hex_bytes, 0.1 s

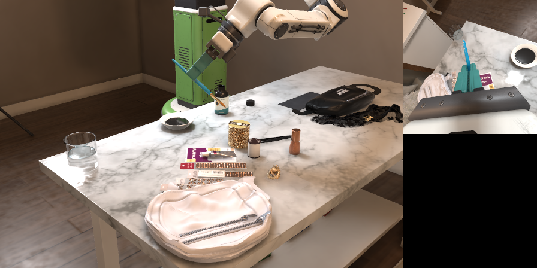R -24 321 1095, -69 71 -15, 4 24 97, 7. Camera 1209, 0 41 91, 100 1 0

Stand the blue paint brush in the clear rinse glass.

8ED79589C85C85D750FFF
